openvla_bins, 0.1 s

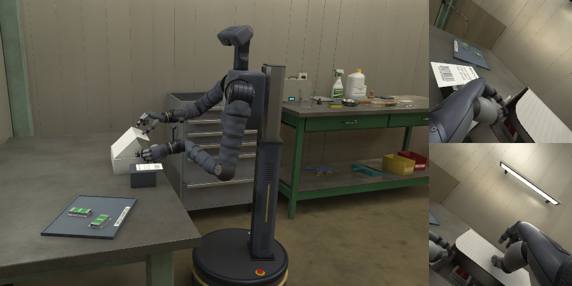R -368 -69 1805, -65 73 -20, -55 -64 -54, 17, tips 16 25 124, 15 70 126, 7 44 74, -10 41 66, -21 40 59. L -363 47 1726, -96 14 26, 22 -26 94, 0, tips 16 -35 125, 16 -54 126, 6 -45 64, -10 -42 57, -22 -42 52. Base. Camera 632, 3 -96 -27

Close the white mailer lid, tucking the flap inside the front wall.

128 128 128 128 128 128 52 128 127 128 128 128 128 128 128 128 128 128 128 128 128 128 128 128 128 128 128 128 8 128 130 128 128 127 128 128 128 128 128 128 128 128 128 128 128 128 128
